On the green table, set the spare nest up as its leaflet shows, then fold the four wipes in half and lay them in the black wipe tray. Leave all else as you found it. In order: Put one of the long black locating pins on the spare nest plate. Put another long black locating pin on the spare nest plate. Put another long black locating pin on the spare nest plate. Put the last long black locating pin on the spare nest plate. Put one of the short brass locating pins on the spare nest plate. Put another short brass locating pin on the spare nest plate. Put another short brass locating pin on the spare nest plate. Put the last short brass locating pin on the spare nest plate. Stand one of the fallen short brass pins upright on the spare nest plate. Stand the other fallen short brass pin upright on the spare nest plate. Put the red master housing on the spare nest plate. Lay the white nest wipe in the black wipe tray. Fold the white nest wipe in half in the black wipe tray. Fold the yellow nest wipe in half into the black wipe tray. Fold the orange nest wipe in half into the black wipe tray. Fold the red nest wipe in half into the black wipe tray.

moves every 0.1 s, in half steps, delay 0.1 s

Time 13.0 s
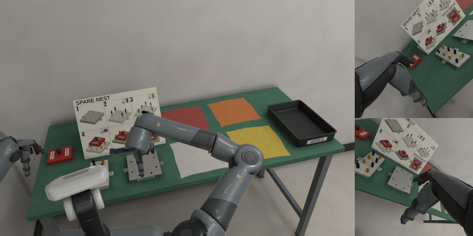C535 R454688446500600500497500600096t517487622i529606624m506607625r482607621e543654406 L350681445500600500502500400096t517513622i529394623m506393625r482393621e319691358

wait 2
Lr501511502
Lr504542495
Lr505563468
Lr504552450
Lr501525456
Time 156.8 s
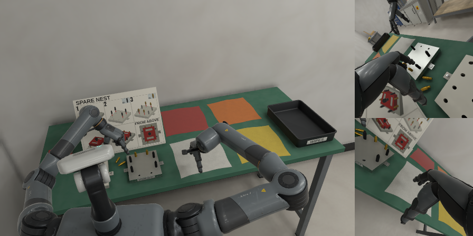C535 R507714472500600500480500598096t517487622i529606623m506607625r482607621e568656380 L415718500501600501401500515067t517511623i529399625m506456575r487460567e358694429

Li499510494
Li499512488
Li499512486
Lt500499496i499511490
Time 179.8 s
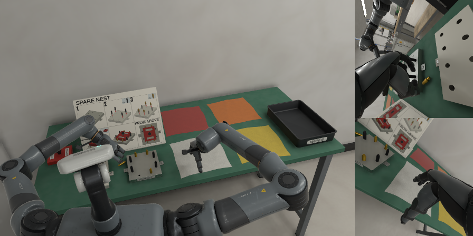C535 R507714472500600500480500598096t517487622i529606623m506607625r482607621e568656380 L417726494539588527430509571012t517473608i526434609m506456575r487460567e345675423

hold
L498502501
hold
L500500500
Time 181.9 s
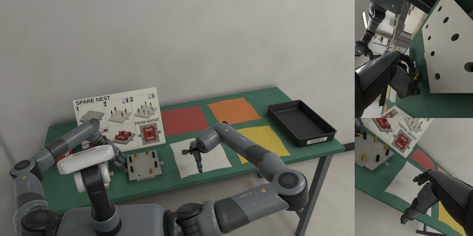C535 R507713472500600500480500598096t517487622i529606623m506607625r482607621e568656380 L419736496544587522439511579012t517473608i526434609m506456575r487460567e351681428

hold
L497504499
L496508500
L497508499
L499508498
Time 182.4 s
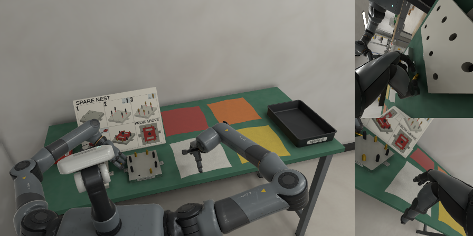C535 R507714472500600500480500598096t517487622i529606623m506607625r482607621e568656380 L418737496544587522439511579012t517473608i526434609m506456575r487460567e351681428

L500508500
L500508500
hold
L498506501
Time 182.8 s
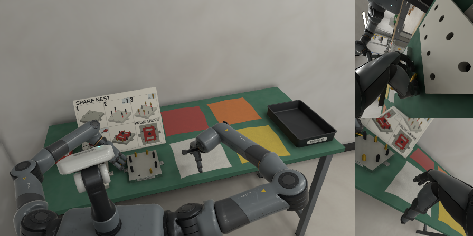C535 R507713472500600500480500598096t517487622i529606623m506607625r482607621e568656380 L418738495545587522439511579012t517473607i526434609m506456575r487460567e351682428

hold
hold
Lt500495500i499505500
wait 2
Li499505500
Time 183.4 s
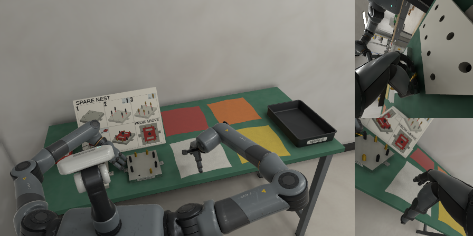C535 R507713472500600500480500598096t517487622i529606623m506607625r482607621e568656380 L418738495545587522439511579006t517469607i525437609m506456575r487460567e351682428

hold
Lt500499500i499504500
Lt500498500i499504500
Lt500497500i499504500
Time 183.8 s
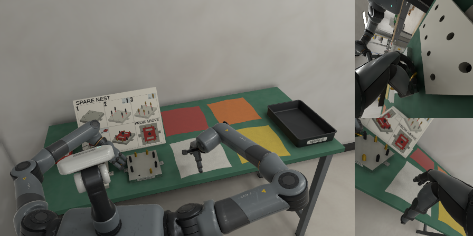C535 R507713472500600500480500598096t517487622i529606623m506607625r482607621e568656380 L418738495545587522439511579003t517468608i525440608m506456575r487460567e351682428

Lt500497500i500504501
Lt500499500i499504501
Lt501499499i500501499
Lt501497498i500503498m500500497r500500497
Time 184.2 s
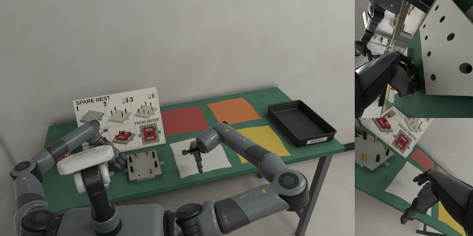C535 R507713472500600500480500598096t517487622i529606623m506607625r482607621e568656380 L418738495545587522439511579000t517466608i525443609m506456575r487460567e351682428

hold
Li500504499m500500497r500500497
Lm500500497r500500497
Lm500500497r500500497
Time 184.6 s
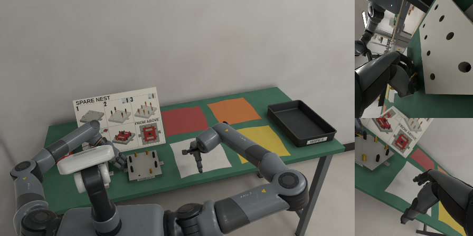C535 R507713472500600500480500598096t517487622i529606623m506607625r482607621e568656380 L418738495544587522439511579000t517466607i525443608m506456570r487460562e351682428

Lt501497499m500500497r500500497
L496502502
L498498501m500500497r500499498
L498490501
L500484500i500503499
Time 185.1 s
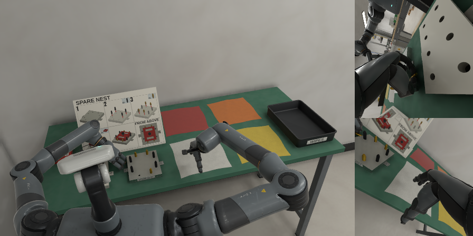C535 R507714472500600500480500598096t517487622i529606623m506607625r482607621e568656380 L418738495544587522439511579000t517466607i525443608m506456567r487459560e351682428

L500484500t500498499i500502499r500499500
Lm500500501
Lm500500502r500500501
hold
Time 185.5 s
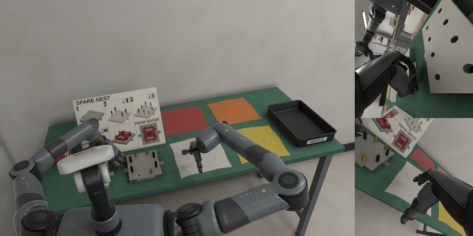C535 R507713472500600500480500598096t517487622i529606623m506607625r482607621e568656380 L418736496544587522439511579000t517466607i525443609m506456567r487458559e351681428

hold
L500498500
L500496500
L499492498
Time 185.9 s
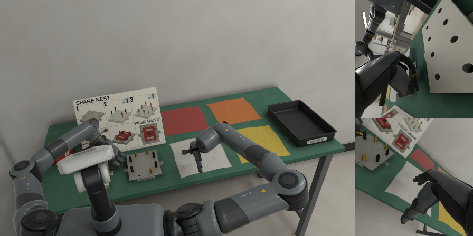C535 R507713472500600500480500598096t517487622i529606623m506607625r482607621e568656380 L418735496544587522439511579000t517466607i525443609m506456568r487459560e351681428

L499488498
L497486499
L497484499
L497480497500498500500
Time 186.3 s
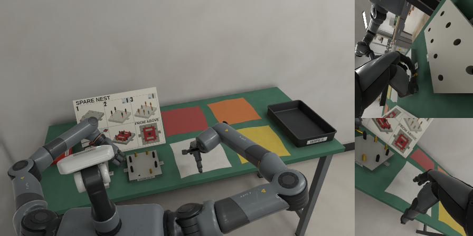C535 R507713472500600500480500598096t517487622i529606623m506607625r482607621e568656380 L418733495544587522439511579000t517466607i525443609m506456568r487459560e350680427

L494480496
L491482495500498500500
L489484494500496500500e483482490
L483486492500492500500
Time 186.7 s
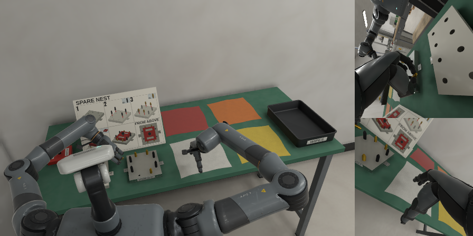C535 R507714472500600500480500598096t517487622i529606623m506607625r482607621e568656380 L416729495544587523438511578000t517466607i525443609m506456568r487459560e348678426

L480490489500490500500
L477496486500486500500
L472498486500484500500
L470496485500484500500
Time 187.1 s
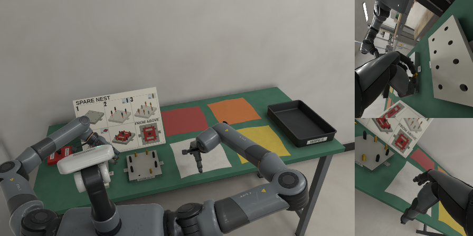C535 R507714472500600500480500598096t517487622i529606623m506607625r482607621e568656380 L412727492541587527431510572000t517466607i525443609m506456568r487459560e342675422

L470496485500484500500
L470498485500484500500
L470498485500484500500
L470496485500484500500
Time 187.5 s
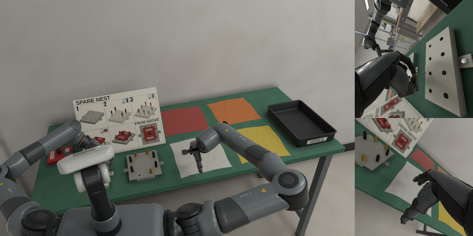C535 R507714472500600500480500598096t517487622i529606623m506607625r482607621e568656380 L405727489538587532423510562000t517466607i525443609m506456568r487459560e335673414

L468496485500484500500
L468496485500484500500
L470498485499482498500
L470498485499482498500e481480465
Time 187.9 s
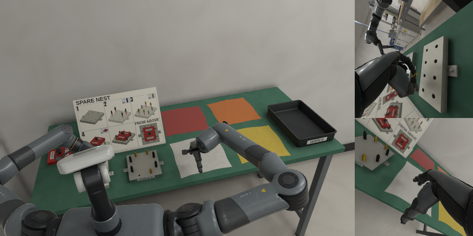C535 R507714472500600500480500598096t517487622i529606623m506607625r482607621e568656380 L398726486533587537415510552000t517466607i525443609m506456568r487459560e329671406

L469498483500484500500
L469498483500484500500
L469500483500484500500
L467502484500484500500
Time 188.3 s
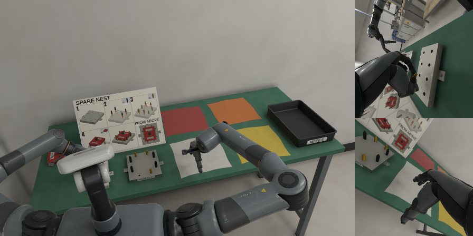C535 R507714472500600500480500598096t517487622i529606623m506607625r482607621e568656380 L390726482528587541409511539000t517466607i525443609m506456568r487459560e324666396

L465502484500482500500
L467502484500482500500
L466502482500484500500
L467502484500484500500
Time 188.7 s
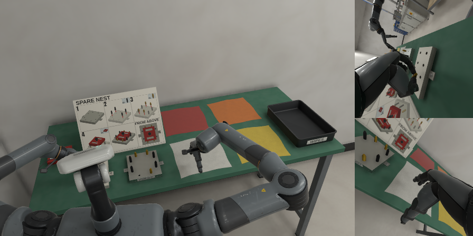C535 R507714472500600500480500598096t517487622i529606623m506607625r482607621e568656380 L383726479523587544405511528000t517466607i525443609m506456568r487459560e322664389

L467502484500484500500
L467502484500484500500
L467502484500484500500
L467502484498484501500
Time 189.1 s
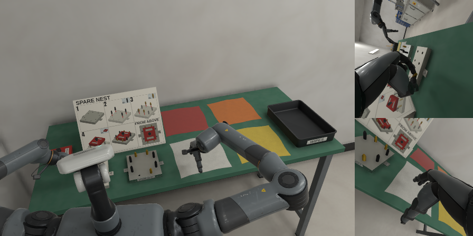C535 R507714472500600500480500598096t517487622i529606623m506607625r482607621e568656380 L375727476517587547402511516000t517466607i525443609m506456568r487459560e320661381

L469502483498484501500
L472504486500486500500
L477506488500488500500
L483510492501492502500
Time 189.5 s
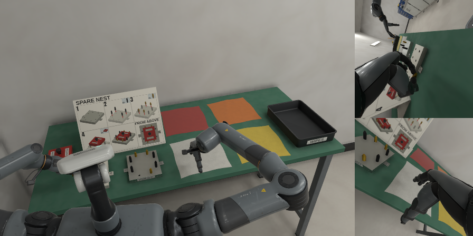C535 R507713472500600500480500598096t517487622i529606623m506607625r482607621e568656380 L369728473512587548401511505000t517466607i525443609m506456568r487459560e320658374

L487516495501494502500
L494518496500496500500
L497520497
L500520500
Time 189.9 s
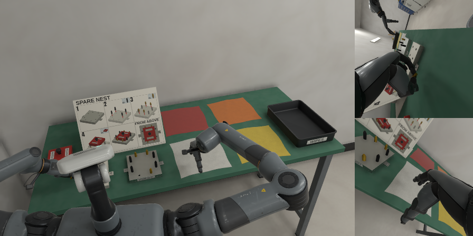C535 R507714472500600500480500598096t517487622i529606623m506607625r482607621e568656380 L366731472509587549401510501000t517466607i525443609m506456568r487459560e320657372

L500516500
L500512500
L500510500
L500508500
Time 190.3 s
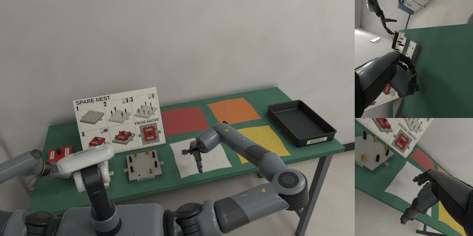C535 R507714472500600500480500598096t517487622i529606623m506607625r482607621e568656380 L366735472509587549401510501000t517466607i525443609m506456568r487459560e320658374

L500506500
hold
hold
hold
L500504500
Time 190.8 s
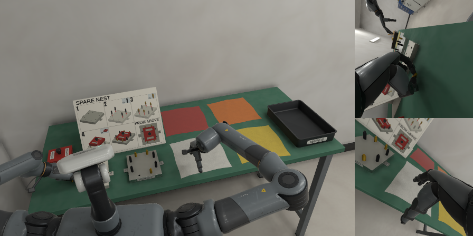C535 R507714472500600500480500598096t517487622i529606623m506607625r482607621e568656380 L366736472509587549401510501000t517466607i525443609m506456568r487459560e320659374

L500508500
L500510500
L500508500
hold
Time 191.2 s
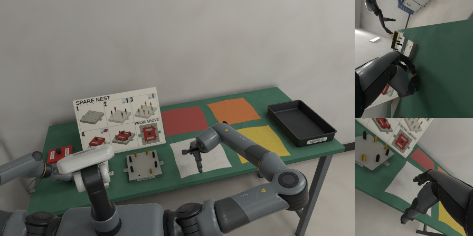C535 R507714472500600500480500598096t517487622i529606623m506607625r482607621e568656380 L366737472509587549401510500000t517466607i525443609m506456568r487459560e320659374

L499502498
hold
L500500500
Lt501499500r500500501
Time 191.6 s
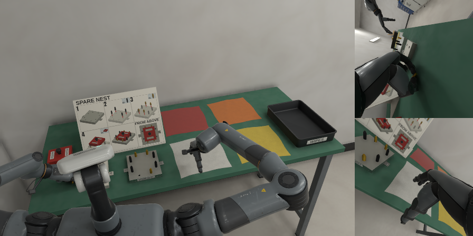C535 R507713472500600500480500598096t517487622i529606623m506607625r482607621e568656380 L366738472509587549401510500000t517466607i525443609m506456568r487459560e320659374

Li500501500
Lt500501500i500499500r500500499
Li500498500r500500499
Lt499503500i500497500
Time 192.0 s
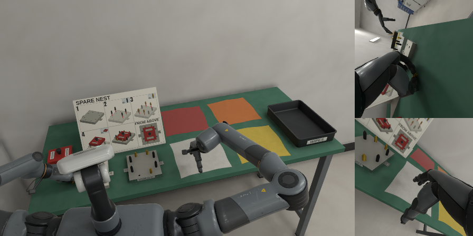C535 R507714472500600500480500598096t517487622i529606623m506607625r482607621e568656380 L366738472509587549401510501000t517466608i525443609m506456568r487459560e320659374

Lt500505500i501494500m500500502r500500502
Lt500507500i501492500m500500504r500501504
Lm500500505r500501505
Lm500500504r500501504
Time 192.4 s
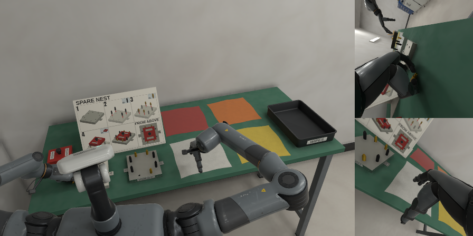C535 R507714472500600500480500598096t517487622i529606623m506607625r482607621e568656380 L366738472509587549401510501009t517472607i526436609m506456571r487460563e320659374

Lm500500503r500500503
hold
hold
L500496500498500501500
L500492500496498500500
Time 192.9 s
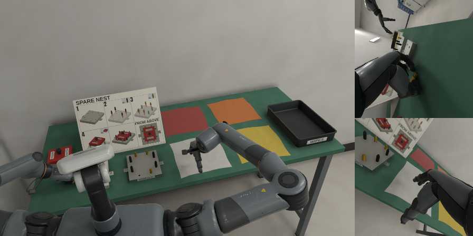C535 R507714472500600500480500598096t517487622i529606623m506607625r482607621e568656380 L366738472509587548401510500012t517474607i526434609m506457575r487460566e320659374

L503488501492498501500
L503486503488498503500
L502490504484498503500
L500496504479496502500
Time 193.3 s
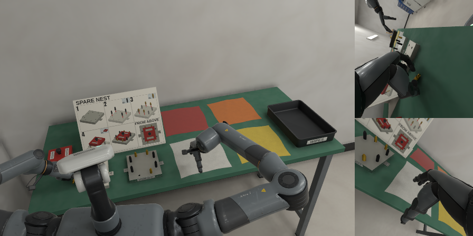C535 R507713472500600500480500598096t517487622i529606623m506607625r482607621e568656380 L366735472507590542400509498012t517474607i526434609m506456575r487460566e320659375

L500498506477496503500
L500500506476496504500
L500500506475496502500
L500500506475496502500e507508536
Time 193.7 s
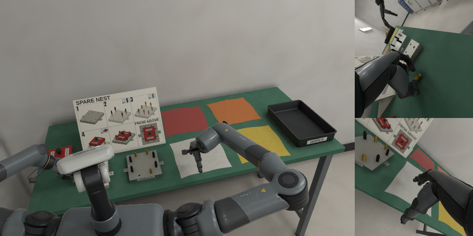C535 R507713472500600500480500598096t517487622i529606623m506607625r482607621e568656380 L366735473504597525400506494012t517474607i526434609m506456575r487460566e320662380

L499500507476496504500
L500498506476496504500
L500500506475494502500
L500500506476496504500
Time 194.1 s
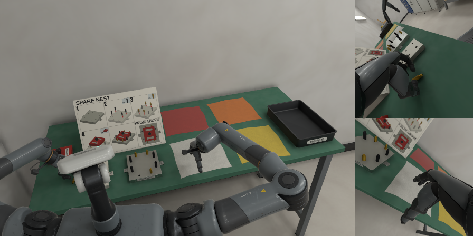C535 R507714472500600500480500598096t517487622i529606623m506607625r482607621e568656380 L366735473502600507400502490012t517474607i526434609m506456575r487460566e322664388

L500502506476496504500
L500502506477496503500
L500500506483498501500
L500500504487498501500
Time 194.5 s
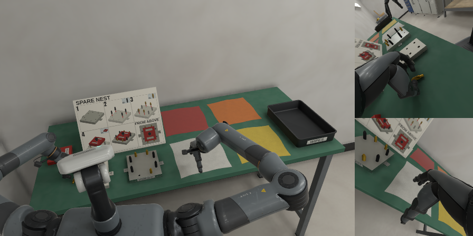C535 R507714472500600500480500598096t517487622i529606623m506607625r482607621e568656380 L366736474499599489401498488012t517474607i526434609m506456575r487460566e324666396

L500500500490498502500
L500500500494498500500
hold
hold
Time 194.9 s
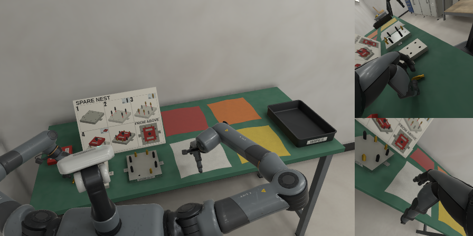C535 R507714472500600500480500598096t517487622i529606623m506607625r482607621e568656380 L366736474499599483401497486012t517474607i526434609m506456575r487460566e325667399

hold
L500502500
L500504500
L500508500498498501500
L500512500498496501500
L502512499500496500500
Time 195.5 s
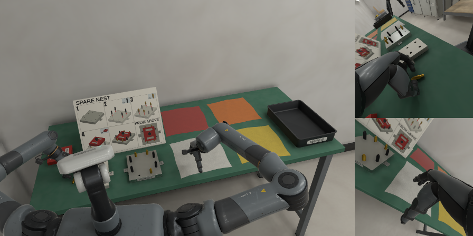C535 R507714472500600500480500598096t517487622i529606623m506607625r482607621e568656380 L366737474499598483401496486012t517474607i526434609m506456575r487460566e325668399

L501512497
L499512498501498502500
L500512500
L500508500500500500500
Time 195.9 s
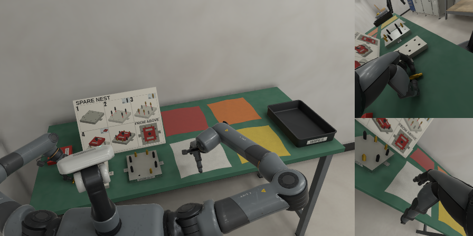C535 R507713472500600500480500598096t517487622i529606623m506607625r482607621e568656380 L366739474499598482401496484012t517474607i526434609m506456575r487460566e325669399

L500508500
Lt501500500i500499501
hold
Lt501500501
Li500499502
Lt500498501i500501502
Lt500495500i500504501
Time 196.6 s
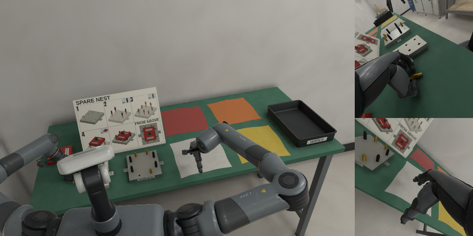C535 R507713472500600500480500598096t517487622i529606623m506607625r482607621e568656380 L366740474499599483401496484012t517474607i526434608m506456575r487460566e325669399

hold
Li500505500
Li500505500
hold
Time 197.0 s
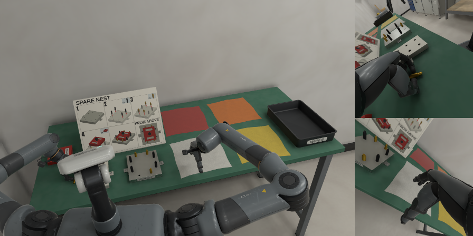C535 R507714472500600500480500598096t517487622i529606623m506607625r482607621e568656380 L367740474499598483401496484006t517469607i525438608m506456575r487460566e325669399

Lt500499500i500504500
Lt500498500i500504500
Lt500497500i500504500
Li500504501
